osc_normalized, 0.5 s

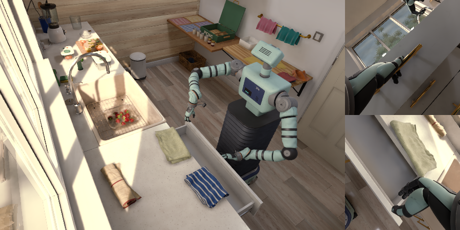R 515 -112 953, -42 -7 -91, 90 14 -42, 28, tips 13 19 105, 18 59 105, 3 60 105. L 442 193 758, 75 -14 -65, -64 11 -76, 0, tips 53 -81 67, 19 -65 85, 4 -54 83. Base. Camera 1273 835 2063, -39 -63 -67, -87 49 6

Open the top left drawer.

[0.000, 0.000, 0.000, 0.000, 0.000, 0.000, 0.30, 0.000, 0.000, 0.000, 0.000, 0.000, 0.000, 0.000, 0.000, 0.000, -0.039, -0.005, 0.004, -0.001, 0.008, 0.000, 1.00, 0.000, 0.000, 0.000, 0.000, 0.000, 0.000, 0.000, 0.000, 0.000, 0.002, 0.000, 0.000]
